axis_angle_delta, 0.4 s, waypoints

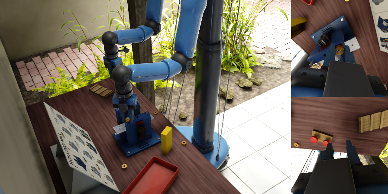R 418 -20 965, 0 0 -100, 50 -87 0, 35. L 445 343 976, 0 0 -100, 88 -48 0, 23. Base. Camera 604 1270 1778, -21 -78 -60, -95 30 -7

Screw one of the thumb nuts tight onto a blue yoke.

right position: 0.0 0.0 0.0
left position: 0.0 0.0 0.0; rotation: -0.13 0.01 -0.99 0.1; gripper: 3.8
base: 0.0 0.0 0.0
